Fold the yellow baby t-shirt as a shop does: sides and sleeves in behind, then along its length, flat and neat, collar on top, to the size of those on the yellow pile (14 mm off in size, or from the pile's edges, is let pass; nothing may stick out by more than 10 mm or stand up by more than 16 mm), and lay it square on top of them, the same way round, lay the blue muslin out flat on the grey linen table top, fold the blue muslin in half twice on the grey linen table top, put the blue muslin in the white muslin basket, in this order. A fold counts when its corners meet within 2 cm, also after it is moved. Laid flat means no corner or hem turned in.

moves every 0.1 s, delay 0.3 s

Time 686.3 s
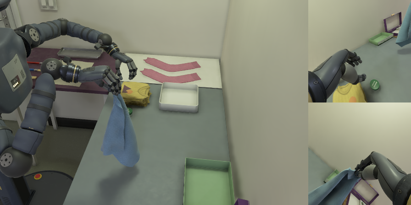C537 R467652465561579495579440515000t514537626i522551626m504552628r487547622l472549609e396676401 L464707571512589456409528532039t515480624i521426625m504425625r487426622l472424609e371672645

hold
hold
hold
B500500500
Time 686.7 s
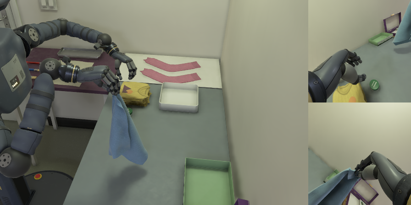C537 R467652464561579495578440515000t514537626i522551626m504552628r487547622l472549609e396676400 L464707570512589456409528532039t515480624i521426625m504425625r487426622l472424609e371672645

hold
hold
hold
hold
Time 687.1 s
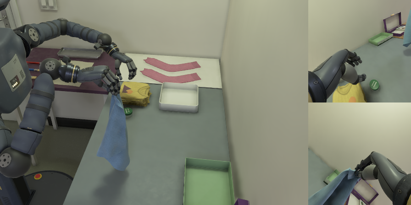C537 R466652464561579495578440515000t514537626i522551626m504552628r487547622l472549609e396676400 L464707570512589456409528532039t515480624i521426625m504425625r487426622l472424609e371672645

hold
hold
hold
hold
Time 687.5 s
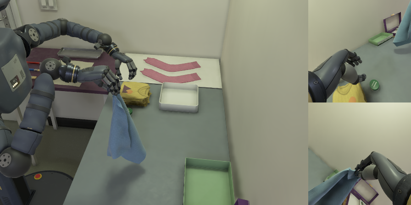C537 R467652464561579495578440515000t514537626i522551626m504552628r487547622l472549609e396676400 L464707570512589456409528532039t515480624i521426625m504425625r487426622l472424609e371672645

hold
hold
hold
hold
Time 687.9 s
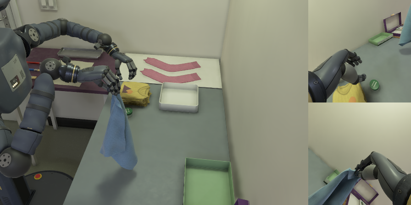C537 R467652464561579495578440515000t514537626i522551626m504552628r487547622l472549609e396676400 L464707570512589456409528532039t515480624i521426625m504425625r487426622l472424609e371672645

hold
hold
hold
hold
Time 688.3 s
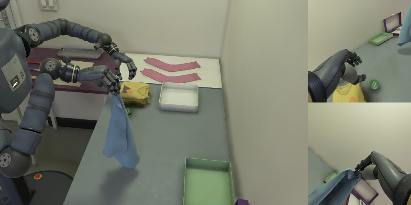C537 R467652464561579495578440515000t514537626i522551626m504552628r487547622l472549609e396676400 L464707570512589456409528532039t515480624i521426625m504425625r487426622l472424609e371672645

hold
hold
hold
hold
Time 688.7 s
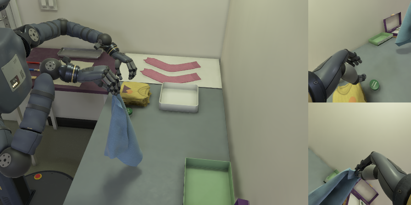C537 R467652464561579495578440515000t514537626i522551626m504552628r487547622l472549609e396676400 L464707570512589456409528532039t515480624i521426625m504425625r487426622l472424609e371672645

hold
hold
hold
hold
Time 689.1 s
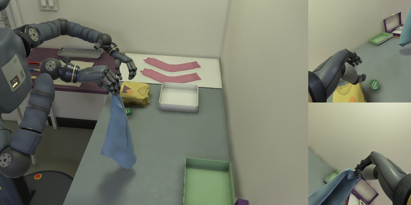C537 R467652464561579495578440515000t514537626i522551626m504552628r487547622l472549609e396676400 L464707570512589456409528532039t515480624i521426625m504425625r487426622l472424609e371672645

hold
hold
hold
hold
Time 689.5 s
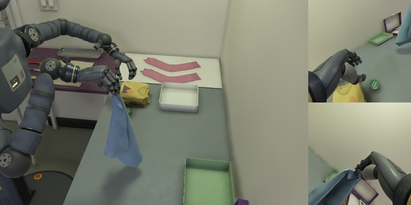C537 R467652464561579495578440515000t514537626i522551626m504552628r487547622l472549609e396676400 L464707570512589456409528532039t515480624i521426625m504425625r487426622l472424609e371672645

hold
hold
hold
hold
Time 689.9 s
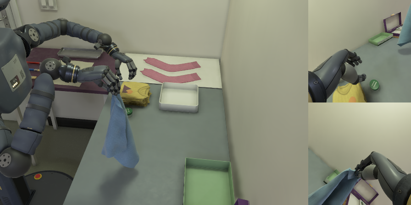C537 R467652464561579495578440515000t514537626i522551626m504552628r487547622l472549609e396676400 L464707570512589456409528532039t515480624i521426625m504425625r487426622l472424609e371672645

hold
hold
hold
hold
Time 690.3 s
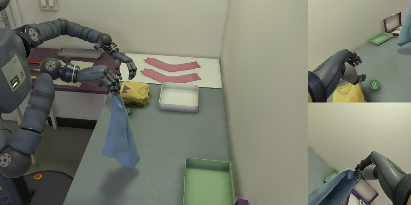C537 R467652464561579495578440515000t514537626i522551626m504552628r487547622l472549609e396676400 L464707570512589456409528532039t515480624i521426625m504425625r487426622l472424609e371672645

hold
hold
hold
hold
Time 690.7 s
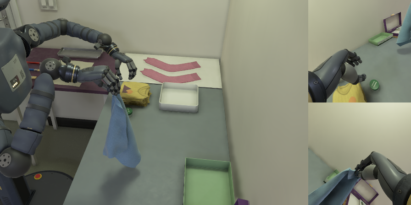C537 R467652464561579495578440515000t514537626i522551626m504552628r487547622l472549609e396676400 L464707570512589456409528532039t515480624i521426625m504425625r487426622l472424609e371672645

hold
hold
hold
hold
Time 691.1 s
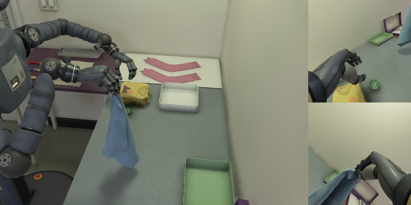C537 R467652464561579495578440515000t514537626i522551626m504552628r487547622l472549609e396676400 L464707570512589456409528532039t515480624i521426625m504425625r487426622l472424609e371672645

hold
hold
hold
hold
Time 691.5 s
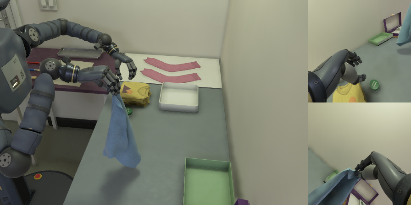C537 R467652464561579495578440515000t514537626i522551626m504552628r487547622l472549609e396676400 L464707570512589456409528532039t515480624i521426625m504425625r487426622l472424609e371672645

hold
hold
hold
hold
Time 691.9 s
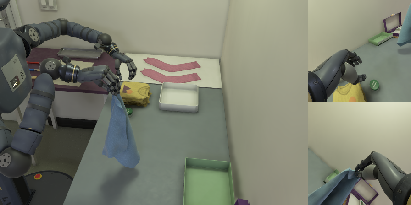C537 R467652464561579495578440515000t514537626i522551626m504552628r487547622l472549609e396676400 L464707570512589456409528532039t515480624i521426625m504425625r487426622l472424609e371672645

hold
L501500497499500501500
L502500494497501502500
L503501491495501503500
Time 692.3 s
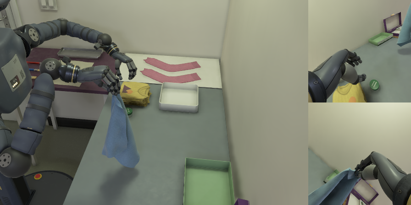C537 R467652464561579495578440515000t514537626i522551626m504552628r487547622l472549609e396676400 L464707570512589456409528532039t515480624i521426625m504425625r487426622l472424609e371672645

L503501488493501504500
L504502484491502505500
L506502480489502507500
L507503476487502508500
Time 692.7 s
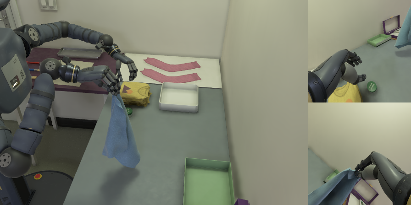C537 R467652464561579495578440515000t514537626i522551626m504552628r487547622l472549609e396676400 L465707567508587451409526532039t515480624i521426625m504425625r487426622l472424609e373675644

L506504474486502508500
L506504473486502509500
L505504472486503509500
L504504471486503508500
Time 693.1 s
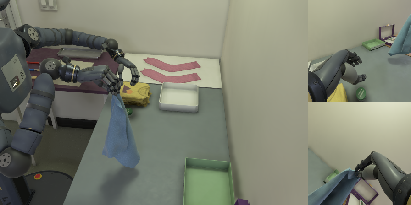C537 R467652464561579495578440515000t514537626i522551626m504552628r487547622l472549609e396676400 L467708557497577436407522530039t515480624i521426625m504425625r487426622l472424609e378684639

L504504470486502508500
L503505470486502509500
L502506469486502509500
L501506469486502508500
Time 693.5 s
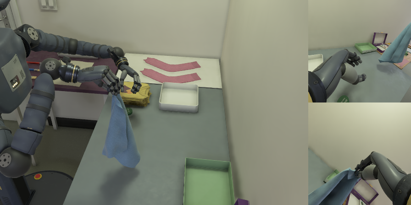C537 R467652464561579495578440515000t514537626i522551626m504552628r487547622l472549609e396676400 L469709544485560421406516530039t515480624i521426625m504425625r487426622l472424609e384695630

L500506469486503508500
L499506468487502508500
L498506467488502507500
L498506466489502506500e505515475
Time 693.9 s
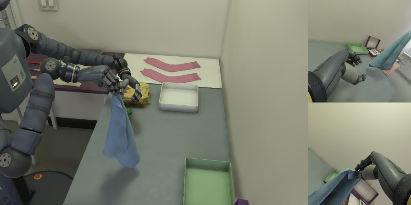C537 R467652464561579495578440515000t514537626i522551626m504552628r487547622l472549609e396676400 L470711530475539411405510531039t515480624i521426625m504425625r487426622l472424609e389705620

L498506465490502506500
L497507464490502507500
L497507464489501507500
L497507467490501506500
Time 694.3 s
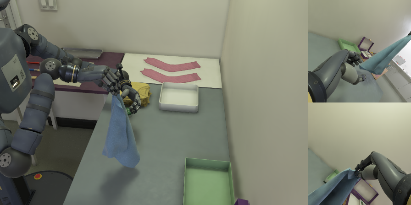C537 R467652464561579495578440515000t514537626i522551626m504552628r487547622l472549609e396676400 L469713515469519407406506533039t515480624i521426625m504425625r487426622l472424609e391713608

L497506470492501505500
L497505475493501504500
L498504480494501504500
L499503485496501502500
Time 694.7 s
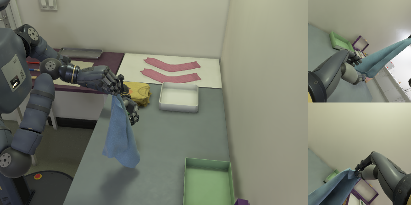C537 R467652464561579495578440515000t514537626i522551626m504552628r487547622l472549609e396676400 L467715499465501406406502535039t515480624i521426625m504425625r487426622l472424609e392720594

L499502490497500501500
L499501496499500501500
hold
hold
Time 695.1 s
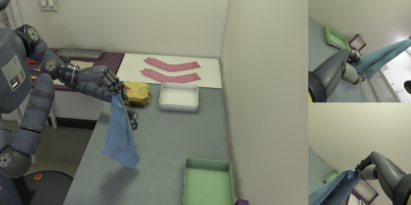C537 R467652464561579495578440515000t514537626i522551626m504552628r487547622l472549609e396676400 L467716491464492407407501536039t515480624i521426625m504425625r487426622l472424609e392723584

hold
L498499494
L494499487
L492499484
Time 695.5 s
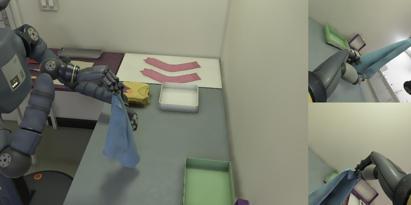C537 R467652464561579495578440515000t514537626i522551626m504552628r487547622l472549609e396676400 L466717490464491407407500536039t515480624i521426625m504425625r487426622l472424609e392723583

L492499483
L492499484
L492499485
L493499487e500500497
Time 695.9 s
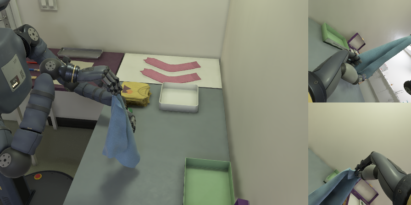C537 R467652464561579495578440515000t514537626i522551626m504552628r487547622l472549609e396676400 L464716485464492407407500536039t515480624i521426625m504425625r487426622l472424609e391724581

L495499489e501500498
L498499495e500500498
L499500498e500500499
hold
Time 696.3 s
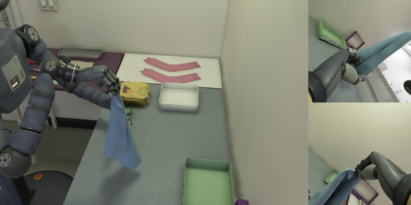C537 R467652464561579495578440515000t514537626i522551626m504552628r487547622l472549609e396676400 L461716479464491407407500536039t515480624i521426625m504425625r487426622l472424609e391724578

hold
hold
hold
hold
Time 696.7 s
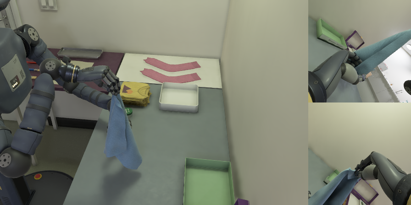C537 R467652464561579495578440515000t514537626i522551626m504552628r487547622l472549609e396676400 L461716478464491407407500536039t515480624i521426625m504425625r487426622l472424609e391724578

hold
hold
hold
hold
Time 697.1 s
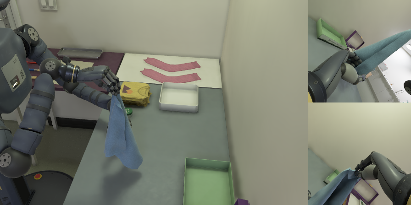C537 R467652464561579495578440515000t514537626i522551626m504552628r487547622l472549609e396676400 L461716478464491407407500536039t515480624i521426625m504425625r487426622l472424609e391724578

Lt500498500m500501500r500501500
L498500500t500494500i500505500m500505500r500505500l500504500
L497500499
L496500498t500495500i500505500m500505500r500505500l500505500
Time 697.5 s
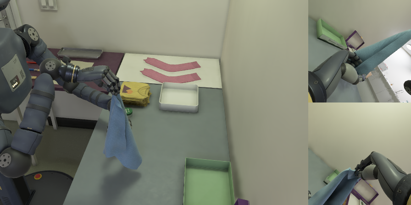C537 R467652464561579495578440515000t514537626i522551626m504552628r487547622l472549609e396676400 L461716478464491407407500536039t515480624i521426625m504425625r487426622l472424609e391724578

L496500497t500496500i500505500m500505500r500505500l500505500
L496500498t500496500i500505500m500505500r500505500l500505500
L497500499t500496500i500505500m500505500r500505500l500505500
L498501499t500496500i500505500m500505500r500505500l501506500
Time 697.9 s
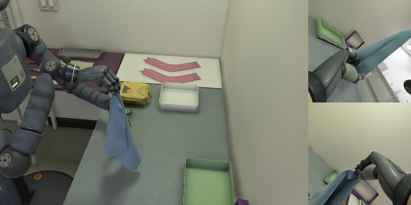C537 R467652464561579495578440515000t514537626i522551626m504552628r487547622l472549609e396676400 L459716477464492407407500536028t515474624i521431625m504431625r487431622l472428609e390725578

L498501499t500496500i500505500m500505500r500505500l501506500
L499500499t500496500i500505500m500506500r500505500l500506500
Lt500496500i500505500m500506500r500505500l500506500
Lt500495500i500505500m500506500r500505500l500506500
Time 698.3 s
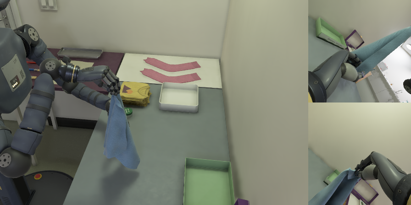C537 R467652464561579495578440515000t514537626i522551626m504552628r487547622l472549609e396676400 L458716476464491407407500536016t515469624i521438625m504438626r487438622l472435609e390725578

Lt500495500i500505500m500506500r500505500l500506500
Lt500495500i500505500m500506500r500505500l500506500
Lt500495500i500506500m500506500r500505500l500506500
Lt500495500i500506499m500506499r500506500l500505500
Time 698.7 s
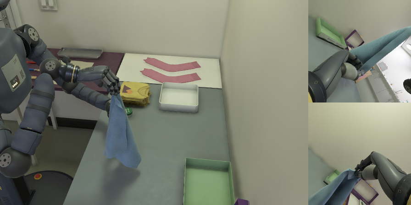C537 R467652464561579495578440515000t514537626i522551626m504552628r487547622l472549609e396676400 L458716476464491407407500536005t515464625i521444626m504445626r487444622l472443610e390725578

Lt500493499i500507498r500505500
Lt500493499i500504499m500502499
Lt500489496i499506498m501504498
Lt501483493i498510496m501506497
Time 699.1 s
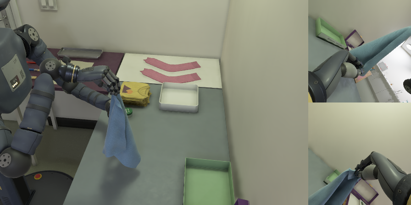C537 R467652464561579495578440515000t514537626i522551626m504552628r487547622l472549609e396676400 L458716476464491407407500536000t515462626i522448626m504451626r487451622l472450610e390725578

Lt502478491i498513495m501507496
hold
hold
hold
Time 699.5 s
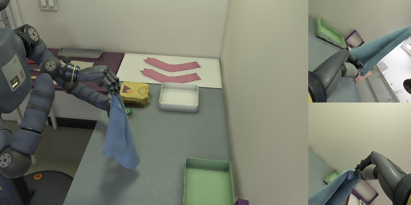C537 R467652464561579495578440515000t514537626i522551626m504552628r487547622l472549609e396676400 L458716476464491407407500536000t515461625i521449626m504451626r487453622l472451610e390725578

hold
hold
R501500500 L502499504501499499500
R503500500501499501500 L504497509504499498500
R506499500503498502500 L507494514507498498500
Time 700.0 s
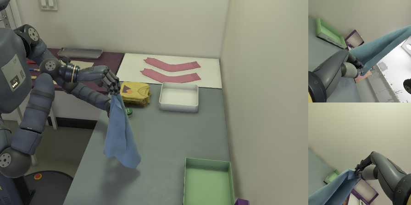C537 R467652464561579495578440515000t514537626i522551626m504552628r487547622l472549609e396676400 L458716476464491407407500536000t515461625i522450626m504451626r487453622l472451610e390725578

R508499499503498502500 L510492519509498497500
R510500499503498503500 L513489522511497496500
R511499498504497503500 L515488524512497495500
R511499499505497503500 L515487524512497495500
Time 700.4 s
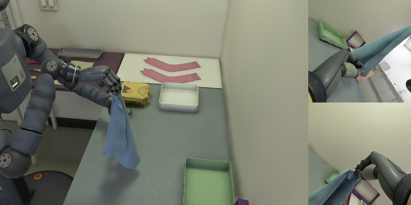C537 R468652464560580498579441515000t514537626i522551626m504552628r487547622l472549609e396676400 L460715480466498406406500534000t515461625i522450626m504451626r487453622l472451610e392723583

R511500498505497503500 L515486523513497495500e519469531
R511500498504497503500 L515484523513497495500
R511500499504497503500 L515483523513497495500
R511500499504497503500 L515483521513497496500
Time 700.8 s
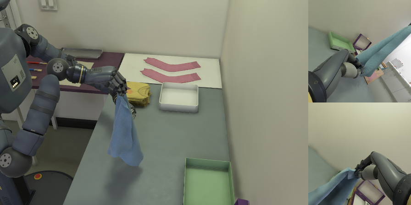C537 R473652464556582505581444515000t514537626i522551626m504552628r487547622l472549609e397676401 L466711490470517406405501530000t515461625i522450626m504451626r487453622l472451610e399713596

R511501498504497503500 L515483520513496496500
R510502498504497503500 L515483519513497495500
R510502499505498503500 L515482518513497495500
R511503498505498503500 L515482517513497495500
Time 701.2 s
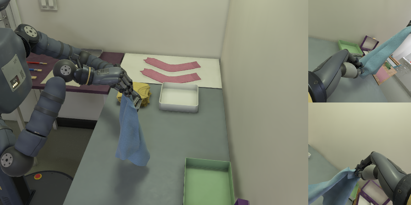C537 R477652463552585513583447515000t514537626i522551626m504552628r487547622l472549609e397676402 L473704500477537410403502526000t515461625i522450626m504451626r487453622l472451610e406700607

R512503498504497503500 L515482516512497495500
R511504499504497503500 L515482515512497495500
R511504499504497503500 L515482514513496495500
R511506498504497504500 L515482514513496495500
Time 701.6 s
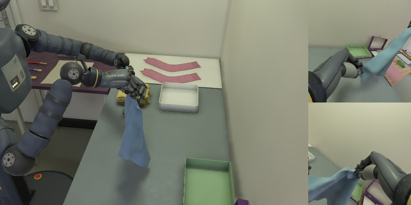C537 R482653463547586520585450515000t514537626i522551626m504552628r487547622l472549609e398677403 L480697509485556418402504521000t515461625i522450626m504451626r487453622l472451610e410690611

R511506498504497503500 L515483513513497495500
R511508498504497503500 L515484511513497495500
R511510499504497503500 L515484510513497495500
R511510499504498503500 L515485509513496496500
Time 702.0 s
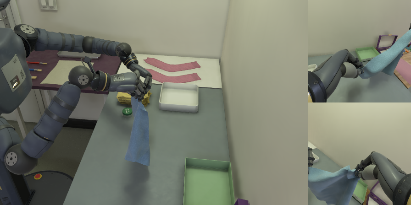C537 R487656463541587528587454516000t514537626i522551626m504552628r487547622l472549609e400677405 L488690516494571430402508517000t515461625i522450626m504451626r487453622l472451610e415681611

R511511498504498503500 L514486508513496496500
R511513498504497503500 L514487507513497495500
R511515499504497503500 L515488506513497495500
R512516499505497503500 L515489505513496495500
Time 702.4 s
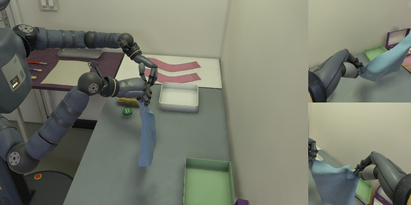C537 R492660462535587535589457517000t514537626i522551626m504552628r487547622l472549609e401678407 L495684521502584445402512514000t515461625i522450626m504451626r487453622l472451610e419673609

R512518498504497504500 L514491503512497495500
R510518498504498503500 L513493502511497495500
R508516499503498502500 L512495501510497496500
R506512499502498502500 L508496500508498497500
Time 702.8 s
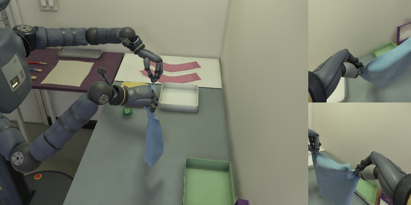C537 R497666462529586542590460519000t514537626i522551626m504552628r487547622l472549609e401680409 L502679525511592464402516511000t515461625i522450626m504451626r487453622l472451610e423666604

R504508499 L505498500505499498500
R502504500501500500500
R500501501
hold
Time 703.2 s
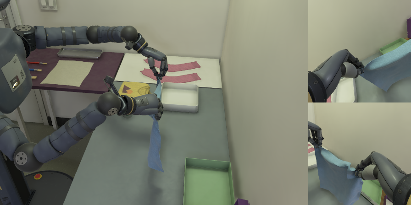C537 R501673462524585547591463520000t514537626i522551626m504552628r487547622l472549609e402682411 L507676526518596478403520511000t515461625i522450626m504451626r487453622l472451610e426662599

hold
hold
hold
hold
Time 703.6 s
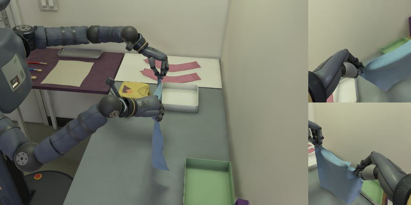C537 R501674462524584548591463520000t514537626i522551626m504552628r487547622l472549609e402683412 L508676526519596480403521510000t515461625i522450626m504451626r487453622l472451610e427661598

hold
hold
hold
hold
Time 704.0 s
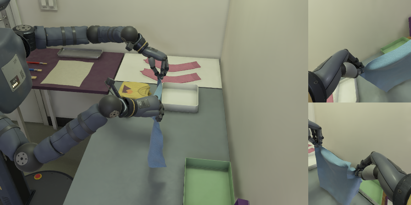C537 R501674462524584548591463520000t514537626i522551626m504552628r487547622l472549609e402683412 L508676526519596480403521510000t515461625i522450626m504451626r487453622l472451610e427661598

hold
hold
hold
hold
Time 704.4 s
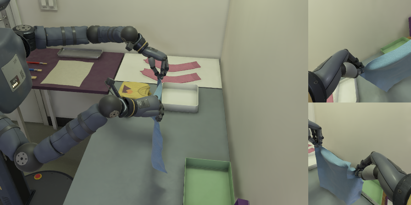C537 R501674462524585548591463520000t514537626i522551626m504552628r487547622l472549609e402683412 L508676526519596480403521510000t515461625i522450626m504451626r487453622l472451610e427661598

hold
hold
hold
hold
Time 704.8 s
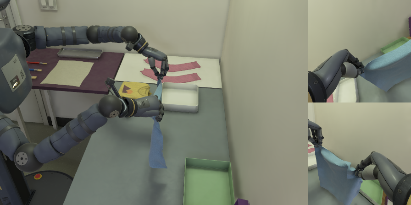C537 R501674462524585548591463520000t514537626i522551626m504552628r487547622l472549609e402683412 L508676526519596480403521510000t515461625i522450626m504451626r487453622l472451610e427661598

hold
hold
hold
hold
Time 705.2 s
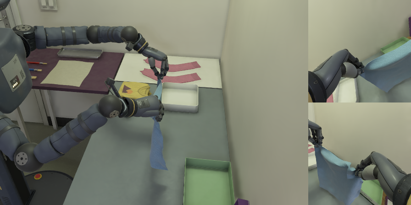C537 R501674462524585548591463520000t514537626i522551626m504552628r487547622l472549609e402683412 L508676526519596480403521510000t515461625i522450626m504451626r487453622l472451610e427661598

hold
hold
hold
hold
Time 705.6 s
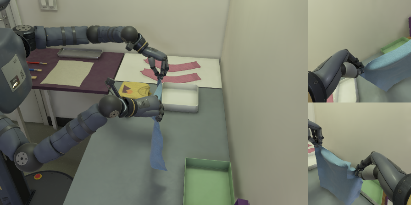C537 R501674462524585548591463520000t514537626i522551626m504552628r487547622l472549609e402683412 L508676526519596480403521510000t515461625i522450626m504451626r487453622l472451610e427661598

hold
hold
hold
hold
